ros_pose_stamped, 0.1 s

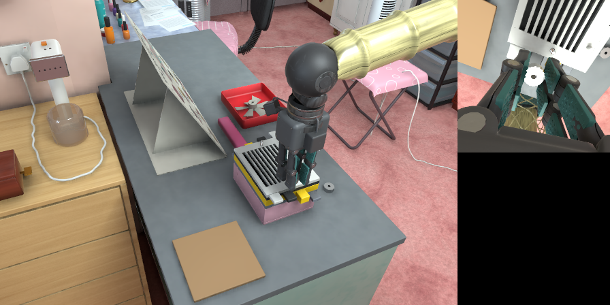R 635 -112 157, 0 1 -100, -27 -96 -1, 21. Base. Camera 331 394 705, 52 -55 -65, -71 -70 2
pose: {position: {x: 0.6354, y: -0.1118, z: 0.1575}, orientation: {x: -0.990, y: 0.138, z: 0.001, w: 0.005}}
gripper: {position: 0.0208}
base: {forward: 0.0000, left: 0.0000, turn_left: 0.000}

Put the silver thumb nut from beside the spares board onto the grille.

pose: {position: {x: 0.6476, y: -0.1294, z: 0.1622}, orientation: {x: -0.998, y: -0.062, z: 0.000, w: 0.002}}
gripper: {position: 0.0002}
base: {forward: 0.0001, left: 0.0000, turn_left: 0.000}
